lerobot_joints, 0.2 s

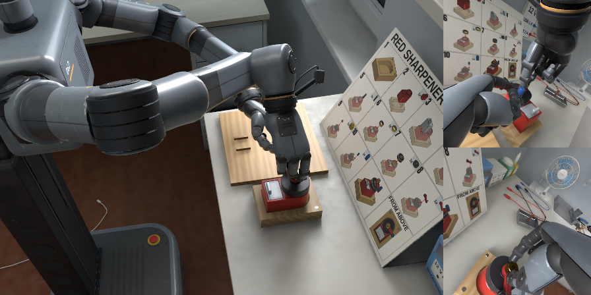R joints 106 68 -108 113 86 -97 149, 560 -274 995, 1 1 -100, 3 -100 -1, 4, tips 16 32 124, 25 60 125, 6 45 64, -14 43 57. L joints 53 31 -60 86 -85 25 -145, 504 -198 969, -36 -81 -47, -91 41 0, 0, tips 35 -77 94, 30 -110 121, 6 -40 65, -13 -37 60. Torso joints 623. Base. Camera 389 -865 1690, 3 70 -71, 99 -12 -7
{"right_j1.pos": 106.4, "right_j2.pos": 67.9, "right_j3.pos": -108.4, "right_j4.pos": 112.7, "right_j5.pos": 86.3, "right_j6.pos": -96.9, "right_j7.pos": 148.7, "right_grip.pos": 4, "right_thumb_x.pos": 16.2, "right_thumb_y.pos": 31.6, "right_thumb_z.pos": 123.7, "right_index_x.pos": 24.6, "right_index_y.pos": 59.8, "right_index_z.pos": 124.9, "right_middle_x.pos": 5.6, "right_middle_y.pos": 44.9, "right_middle_z.pos": 63.7, "right_ring_x.pos": -13.6, "right_ring_y.pos": 43.2, "right_ring_z.pos": 56.7, "left_j1.pos": 53.3, "left_j2.pos": 31.3, "left_j3.pos": -60.5, "left_j4.pos": 85.8, "left_j5.pos": -84.6, "left_j6.pos": 25.2, "left_j7.pos": -145.1, "left_grip.pos": 0, "left_thumb_x.pos": 35.5, "left_thumb_y.pos": -77.5, "left_thumb_z.pos": 94.3, "left_index_x.pos": 29.5, "left_index_y.pos": -110.1, "left_index_z.pos": 120.7, "left_middle_x.pos": 5.6, "left_middle_y.pos": -39.9, "left_middle_z.pos": 64.7, "left_ring_x.pos": -13.0, "left_ring_y.pos": -37.4, "left_ring_z.pos": 59.7, "t1.pos": 623.5, "forward.pos": 0.0, "left.pos": 0.0, "turn_left.pos": 0.0}

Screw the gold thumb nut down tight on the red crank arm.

{"right_j1.pos": 105.1, "right_j2.pos": 63.5, "right_j3.pos": -106.0, "right_j4.pos": 105.1, "right_j5.pos": 95.9, "right_j6.pos": -102.5, "right_j7.pos": 160.1, "right_grip.pos": 0, "right_thumb_x.pos": 20.7, "right_thumb_y.pos": 47.4, "right_thumb_z.pos": 119.2, "right_index_x.pos": 23.7, "right_index_y.pos": 44.1, "right_index_z.pos": 118.9, "right_middle_x.pos": 5.6, "right_middle_y.pos": 44.9, "right_middle_z.pos": 63.6, "right_ring_x.pos": -13.5, "right_ring_y.pos": 43.3, "right_ring_z.pos": 56.7, "left_j1.pos": 53.4, "left_j2.pos": 31.3, "left_j3.pos": -60.6, "left_j4.pos": 86.0, "left_j5.pos": -84.8, "left_j6.pos": 25.1, "left_j7.pos": -144.7, "left_grip.pos": 0, "left_thumb_x.pos": 35.5, "left_thumb_y.pos": -77.4, "left_thumb_z.pos": 94.3, "left_index_x.pos": 29.5, "left_index_y.pos": -109.4, "left_index_z.pos": 121.4, "left_middle_x.pos": 5.6, "left_middle_y.pos": -39.9, "left_middle_z.pos": 64.6, "left_ring_x.pos": -12.8, "left_ring_y.pos": -37.5, "left_ring_z.pos": 59.6, "t1.pos": 623.5, "forward.pos": 0.1, "left.pos": 0.1, "turn_left.pos": 0.0}
